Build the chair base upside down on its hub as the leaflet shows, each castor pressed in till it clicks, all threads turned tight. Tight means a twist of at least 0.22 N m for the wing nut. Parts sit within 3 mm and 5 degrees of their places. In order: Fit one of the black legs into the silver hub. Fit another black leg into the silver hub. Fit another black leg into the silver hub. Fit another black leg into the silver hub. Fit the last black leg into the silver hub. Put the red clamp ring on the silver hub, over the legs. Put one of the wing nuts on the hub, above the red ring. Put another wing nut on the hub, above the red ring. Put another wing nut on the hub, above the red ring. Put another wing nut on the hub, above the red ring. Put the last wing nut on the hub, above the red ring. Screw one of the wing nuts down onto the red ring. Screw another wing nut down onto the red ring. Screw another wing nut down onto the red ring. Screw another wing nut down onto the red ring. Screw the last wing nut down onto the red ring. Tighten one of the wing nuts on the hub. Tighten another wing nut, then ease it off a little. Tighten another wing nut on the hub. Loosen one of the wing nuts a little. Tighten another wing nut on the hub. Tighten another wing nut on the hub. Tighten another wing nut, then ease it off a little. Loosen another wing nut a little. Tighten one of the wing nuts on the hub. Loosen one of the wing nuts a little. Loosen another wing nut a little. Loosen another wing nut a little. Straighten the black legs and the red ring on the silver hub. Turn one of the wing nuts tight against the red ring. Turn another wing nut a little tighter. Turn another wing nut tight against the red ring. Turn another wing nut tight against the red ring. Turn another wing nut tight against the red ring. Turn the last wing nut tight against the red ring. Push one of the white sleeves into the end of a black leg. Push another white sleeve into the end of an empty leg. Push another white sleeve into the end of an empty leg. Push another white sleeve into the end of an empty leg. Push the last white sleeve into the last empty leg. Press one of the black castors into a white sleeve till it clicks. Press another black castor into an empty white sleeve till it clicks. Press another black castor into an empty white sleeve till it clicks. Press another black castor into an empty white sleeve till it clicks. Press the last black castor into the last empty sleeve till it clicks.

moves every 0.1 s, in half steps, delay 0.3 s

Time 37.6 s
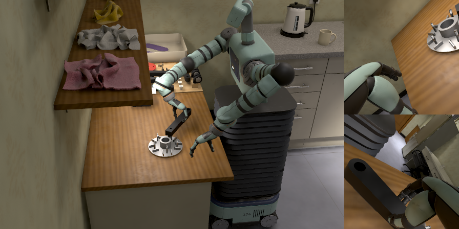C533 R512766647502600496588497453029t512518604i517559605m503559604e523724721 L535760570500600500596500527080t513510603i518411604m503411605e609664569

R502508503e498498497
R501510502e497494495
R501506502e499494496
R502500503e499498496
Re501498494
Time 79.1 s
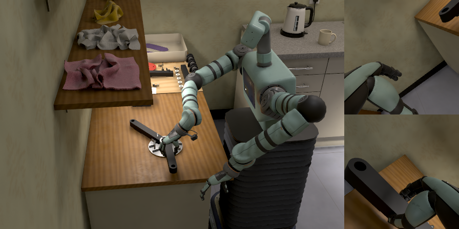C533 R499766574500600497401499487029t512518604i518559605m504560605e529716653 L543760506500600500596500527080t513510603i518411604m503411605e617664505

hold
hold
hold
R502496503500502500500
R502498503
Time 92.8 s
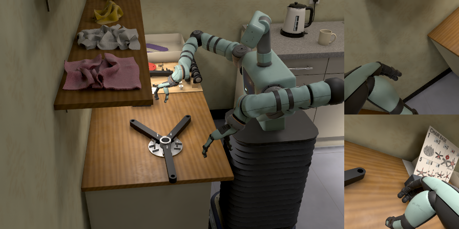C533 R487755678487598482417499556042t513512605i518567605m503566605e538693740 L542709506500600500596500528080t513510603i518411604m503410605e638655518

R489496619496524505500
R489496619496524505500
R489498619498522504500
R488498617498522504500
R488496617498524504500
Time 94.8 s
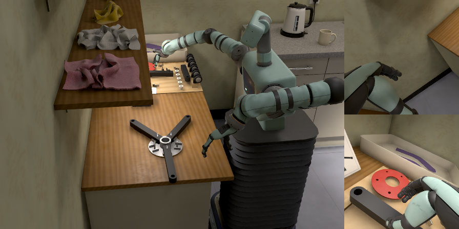C533 R474763805460592495488500599042t513512605i518567605m503566605e559695756 L542709506500600500596500528080t513510603i518411604m503410605e638655518

hold
hold
hold
R501498497
hold
R502496496
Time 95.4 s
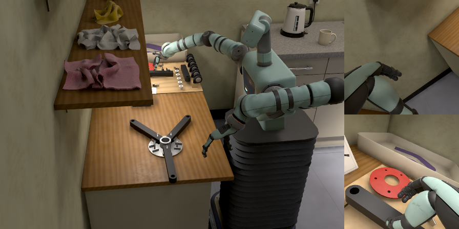C533 R473766806459591497489499599042t513512605i518567605m503566605e557699755 L542709506500600500596500528080t513510603i518411604m503410605e638655518

hold
hold
R502510499
R501524497498502501500
R500528500
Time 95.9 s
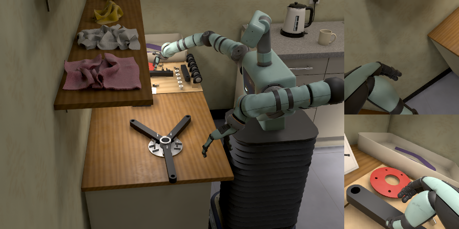C533 R473766805459591497489499599042t513512605i518567605m503566605e557698755 L542709506500600500596500528080t513510603i518411604m503410605e638655518

R502528499
R502522499
R502518499
R502514499
R502508499
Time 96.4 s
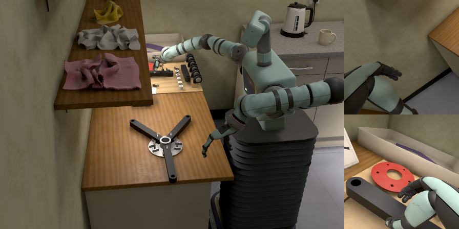C533 R473774805459591496490500599042t513512605i518567605m503566605e555703753 L542709506500600500596500528080t513510603i518411604m503410605e638655518

R502502499500500500500
R502500499
hold
hold
Rt500503500i500497500m500497500
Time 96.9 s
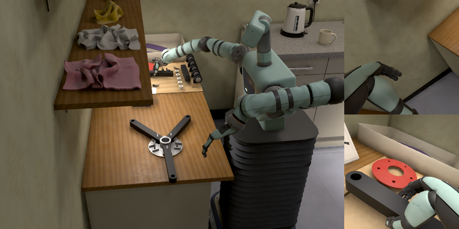C533 R473777805459591496490500599042t513512605i518567605m503566605e553706752 L542709506500600500596500528080t513510603i518411604m503410605e638655518

Rt500505500i500495500m500495500
Rt500505500i500495500m500495500
Rt500504500i500495500m500495500
R503496498t500504500i500498500m501500500
Rt500499500m500499500
Rt500508498i500495499m500497499
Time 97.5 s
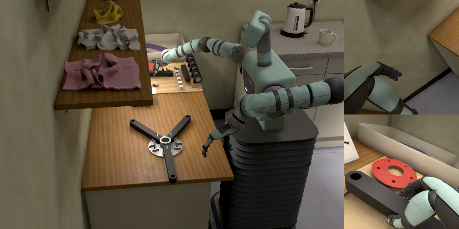C533 R473777805459591496490500599033t513517605i518562605m503562605e553706752 L542709506500600500596500528080t513510603i518411604m503410605e638655518

Rt501517496i500489498m500493498
Rt502523493i500485496m500491497
R502492499
R502488499i499484496m500491498
R502484499
R503478498
R503466498
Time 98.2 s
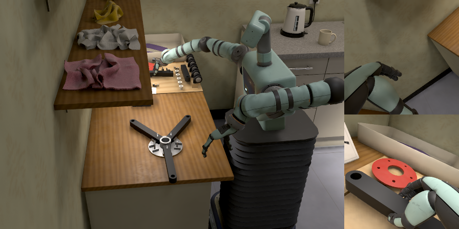C533 R473777805459591496490500599029t513519604i518560605m503561605e553706752 L542709506500600500596500528080t513510603i518411604m503410605e638655518

R503456498
R504458499
R503466498
R502478499
hold
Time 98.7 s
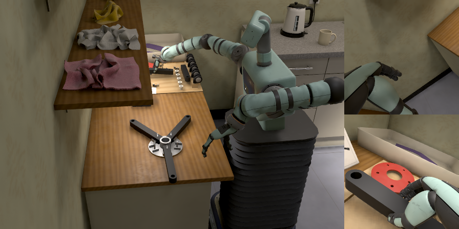C533 R473771805459591496490500600029t513519604i518560605m503560606e555702754 L542709506500600500596500528080t513510603i518411604m503410605e638655518

hold
hold
hold
Re505514504
Re512526507
Re512530507
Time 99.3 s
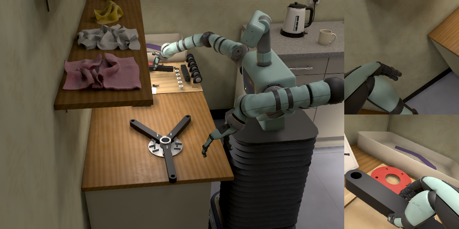C533 R473767805459591496490500599029t513519604i518560605m503560606e556700754 L542709506500600500596500528080t513510603i518411604m503410605e638655518

Re511532505
Re509534503
Re508534502
Re509538499
R501494497e504540495
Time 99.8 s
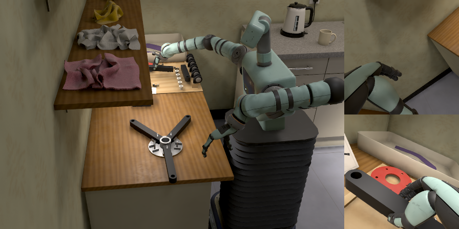C533 R473767805459591496490500599029t513519604i518560605m503560606e559706756 L542709506500600500596500528080t513510603i518411604m503410605e638655518

Re502542492
Re500544490
Re498546487
Re496546483
Re491544480
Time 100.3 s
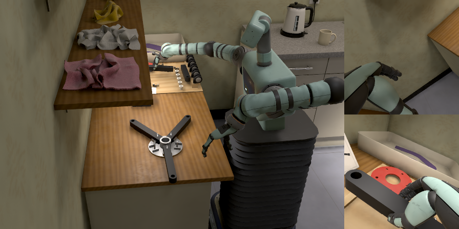C533 R473767805460591496490500599029t513519604i518560605m503560606e562716755 L542709506500600500596500528080t513510603i518411604m503410605e638655518

Re487542475
Re482540471
Re480536468
R503494498e481526476
hold
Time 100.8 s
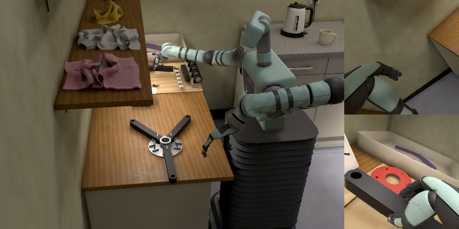C533 R473767805459591496490500599029t513519604i518560605m503560606e560728750 L542709506500600500596500528080t513510603i518411604m503410605e638655518

R501494497
hold
hold
R502480499
R502462499
